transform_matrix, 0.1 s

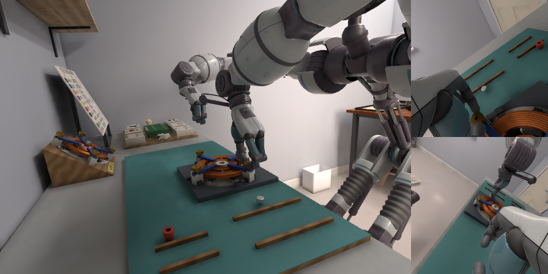R 641 -316 124, 0 1 -100, -1 100 1, 17, tips 24 32 133, 25 84 135, 9 54 92. L 635 98 69, -1 1 -100, -2 -100 -1, 10, tips 24 -36 133, 26 -78 136, 9 -54 93. Base. Camera 923 626 313, -30 -92 -25, -94 33 -9
right matrix: -1.000 -0.006 -0.004 0.641 -0.006 1.000 0.005 -0.316 0.004 0.005 -1.000 0.124; gripper: 0.017; thumb: 0.024 0.032 0.133; index: 0.025 0.084 0.135; middle: 0.009 0.054 0.092
left matrix: 1.000 -0.019 -0.005 0.635 -0.019 -1.000 0.006 0.098 -0.005 -0.006 -1.000 0.069; gripper: 0.010; thumb: 0.024 -0.036 0.133; index: 0.026 -0.078 0.136; middle: 0.009 -0.054 0.093
base: 0.000 0.000 0.000

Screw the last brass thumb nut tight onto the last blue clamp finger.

right matrix: -1.000 -0.006 -0.004 0.640 -0.006 1.000 0.005 -0.316 0.004 0.005 -1.000 0.124
left matrix: 0.975 -0.222 -0.005 0.635 -0.222 -0.975 0.007 0.099 -0.006 -0.005 -1.000 0.068; gripper: 0.000; thumb: 0.025 -0.043 0.131; index: 0.028 -0.072 0.132; middle: 0.009 -0.054 0.090
